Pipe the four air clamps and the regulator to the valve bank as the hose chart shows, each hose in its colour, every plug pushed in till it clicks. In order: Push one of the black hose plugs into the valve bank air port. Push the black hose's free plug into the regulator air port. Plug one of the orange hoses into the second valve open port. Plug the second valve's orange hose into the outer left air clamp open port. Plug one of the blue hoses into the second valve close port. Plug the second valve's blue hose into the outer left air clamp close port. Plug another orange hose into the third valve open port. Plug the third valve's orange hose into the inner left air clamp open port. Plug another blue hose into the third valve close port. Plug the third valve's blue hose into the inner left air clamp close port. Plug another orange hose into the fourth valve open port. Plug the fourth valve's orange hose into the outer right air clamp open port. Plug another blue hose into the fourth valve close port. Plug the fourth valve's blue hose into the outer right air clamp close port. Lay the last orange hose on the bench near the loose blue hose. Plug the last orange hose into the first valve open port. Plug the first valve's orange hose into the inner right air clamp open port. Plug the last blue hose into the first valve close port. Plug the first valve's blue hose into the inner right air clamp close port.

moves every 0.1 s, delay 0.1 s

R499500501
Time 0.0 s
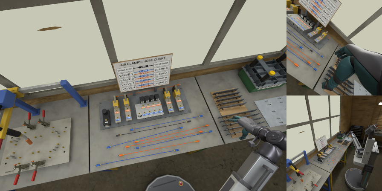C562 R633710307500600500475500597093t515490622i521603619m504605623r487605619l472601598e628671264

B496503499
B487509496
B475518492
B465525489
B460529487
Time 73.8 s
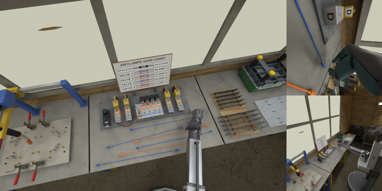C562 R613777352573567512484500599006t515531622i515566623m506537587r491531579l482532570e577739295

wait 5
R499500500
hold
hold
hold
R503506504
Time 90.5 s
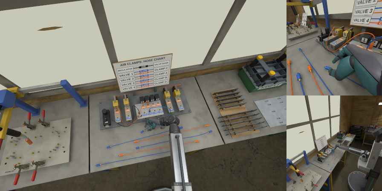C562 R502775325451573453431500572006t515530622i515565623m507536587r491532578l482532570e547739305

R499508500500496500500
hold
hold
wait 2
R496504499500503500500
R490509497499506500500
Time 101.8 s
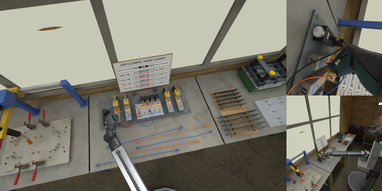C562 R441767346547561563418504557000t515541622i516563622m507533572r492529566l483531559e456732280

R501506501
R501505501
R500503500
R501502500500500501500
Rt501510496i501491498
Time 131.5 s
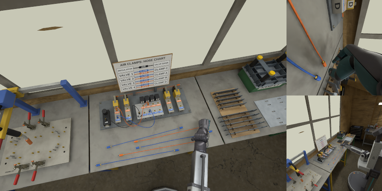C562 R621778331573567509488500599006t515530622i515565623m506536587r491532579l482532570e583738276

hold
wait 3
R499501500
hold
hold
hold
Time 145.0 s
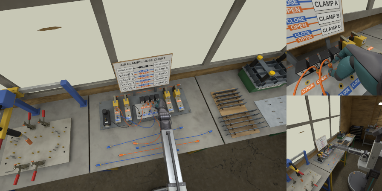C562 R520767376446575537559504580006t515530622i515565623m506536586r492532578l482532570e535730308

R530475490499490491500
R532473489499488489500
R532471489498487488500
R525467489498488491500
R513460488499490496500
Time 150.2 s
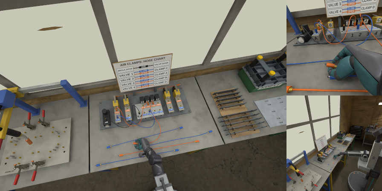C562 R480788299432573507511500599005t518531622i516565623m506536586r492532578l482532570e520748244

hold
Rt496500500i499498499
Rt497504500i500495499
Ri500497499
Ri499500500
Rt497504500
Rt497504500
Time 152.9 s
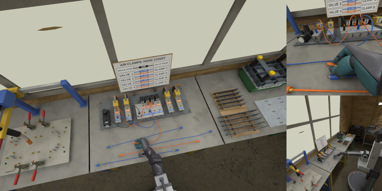C562 R480787299432573507510500599000t517538622i516561622m507532571r492529566l483531557e520747244

R500483501501499499500t499508497i500496499m500500499l501500500
R500475501502498496500t500509496m500500501r500501498l501500501
R499467502504495491500t501509496r499501500l501500503
R497462504507492487500m500501502
R496462508508491486500t501508497i501494499
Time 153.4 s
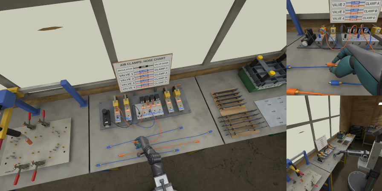C562 R480773300442581507503494600000t516538622i516562622m507532572r492529566l483531558e518734245

R494464512508491486500t501509497i501493499r500500499
R493465516507491485500i501494499
R492466519508491485500
R492468521508491485500t502508497m500500501
R491470523508491485500t502509497i501493499
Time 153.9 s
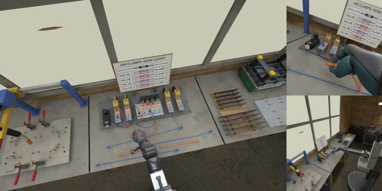C562 R477755308465593511483483597000t516538622i516562622m507533573r492529566l483531558e510716253

R491474525508491485500t501508497i500494499
R491479526508491486500t501509497i501493499
R490483528508491486500t501511496i501492498m500500499r500500498
R489487530508491485500t501512496i501490498m500500498r500500497l501500500
R488492532508492485500t501513495i502488497m500499497l500500499
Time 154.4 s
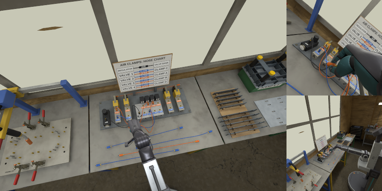C562 R473744323490598520461478589000t517539622i516563622m507533573r492529566l483531558e501704267

R488496534508492485500t501514494i502486496
R488499535508491485500t501515494i502484496
R487501536509491485500m500500499
R488501537509491486500
R488501536508491486500t501516493i502486496
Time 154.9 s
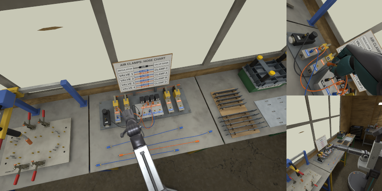C562 R467743343514593534441481578000t517539622i516561622m507532570r492529564l483531557e489704283

R488501537508491485500
R488502536509491485500
R489504535509491485500
R490508532508492486500
R492516525507492487500
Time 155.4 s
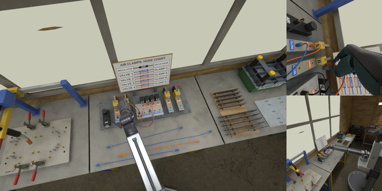C562 R462744362532581549425490566000t517539622i516562622m507532570r492529564l483531557e479707299

R495525517507493488500
R498531509506494490500
R500533503505495492500t501513495i502488497
R501527499503496494500t501512495i502489497
R501518499502498497500t500507497i501494499
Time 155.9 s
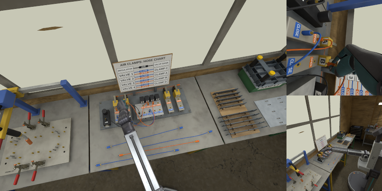C562 R461759367540569560418499557000t517539622i516563622m507532570r492529564l483531557e475722301

R501509499501499499500m500500501l501500502
R501502500m500500502r499500500
Rm500500503l501500503
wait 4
R501499500
hold
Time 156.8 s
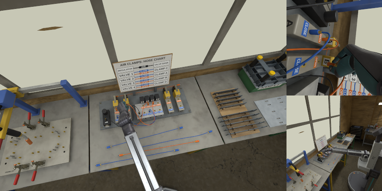C562 R461761367540568561417500556000t517539622i516563622m507532573r492529566l483530559e475724300

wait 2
R501505500500500499500
R501510500499500498500
R500514500
R500514499499500499500
R500512499
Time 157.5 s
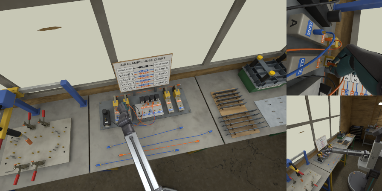C562 R461766367542568560417502556000t517539622i516563622m507532573r492529566l483530559e474728301

R500508500
R501505501t499508498r500501500
R501504500
R501503500
hold
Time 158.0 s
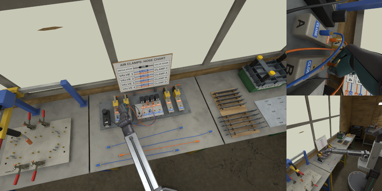C562 R460769367542568560417502556000t516539623i516563622m507532573r492530567l483530559e474731301

Rt499510496i501491498r500500498
Rt500512495i502489497m500500499r500500497l501501499
Rt501513495i502488497m500500498
Rt501514494i502486496m500500497r499499497
Rt501515493i502485496l500500499
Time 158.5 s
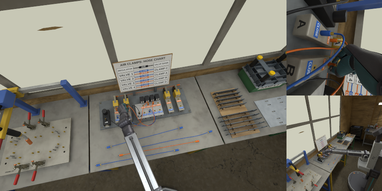C562 R460769367542568560417502556000t516540622i516563622m507533572r492530565l483531558e474731301

Rt501516493i502484496
Rr500500498
hold
hold
R502501500501500499500t502519491i503481494l501500501
R502503500t503528485i505471489m500500501
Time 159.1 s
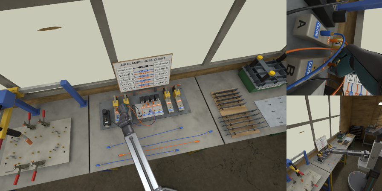C562 R460769367542568560417502556000t516540622i516563622m507533570r492529564l482531557e474731300

R502505500501500500500t504531482i506467486m501500500
R503508499m500500499
R503510499
R503510500l501500500
R504509501
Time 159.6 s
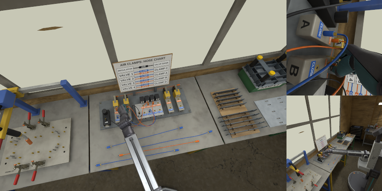C562 R460771366542567561417501556000t515542621i516563622m507533570r492529564l482531557e474734299

hold
hold
R503505502
Rt505528484i506467487l500500501
R503503501t504518490i504476492m500500503r500500503l501500504
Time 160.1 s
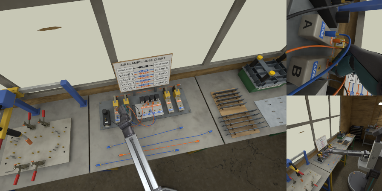C562 R461772366542567562417501556000t514542621i516563622m507533570r492529564l483531556e475734299

R503501501t502500498i501491498m500501510r499501510l500501506
R503500502t501487501i500501500m500502510r499501508l500501509
R503499501t500486501i500502500
Ri500502500r500502506l500501505
Rt500495501m499501503r500501503
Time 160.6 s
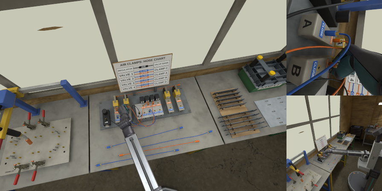C562 R461772366542567561417502556005t515531621i515567623m507535580r491530574l482532565e475733299

Rt500499500r500501503l500501502
R501499501i500498500m500501503l500500504
R501498500t500502500i500501500m500501504
R499495498t501510498i501493499m500500502r500499499l500500501
R496490494t502519494i502483496m500499497r500499496l501499497
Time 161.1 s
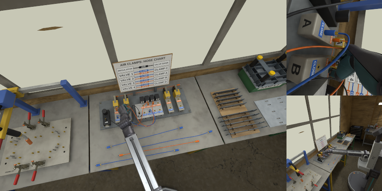C562 R461771366542567561417502556005t515531621i515567623m506536586r491531578l482532570e475732299

R491484488499502502500t503525490i504475493m500498496l502499496
R487479483497505504500t502515494i503483495m500498496r500499496l502499496
R481476480495508507500i501491497m500498496r500499496l502500496
R476474478493510510500t500506498i500494498m500499496r500499496l501499496
R476473478492511511500t498486504i498511502m500501503r500501503l500501504
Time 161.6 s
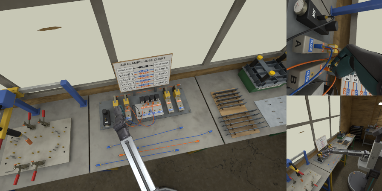C562 R452760356541575552423498564000t517544618i517555620m506534580r492530572l484531563e466721292

R480470480493511510500m500501503r500501504
R493465485496510506500m500501503l499501504
R507462489498507502500m500501503r500501502l499500502
R523465492499506499500l499501502
R538475494500505498500m500501502l500501503
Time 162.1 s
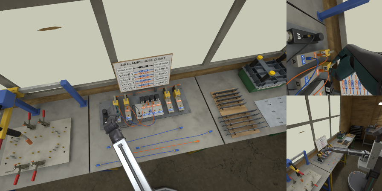C562 R451742348541582540435495576005t515531622i516565622m506536585r492531577l482531568e463703287

R547488494501505497500
R552497493501505497500m500500501
R553501493501505497500
R555502493501505497500
R555502493501505497500
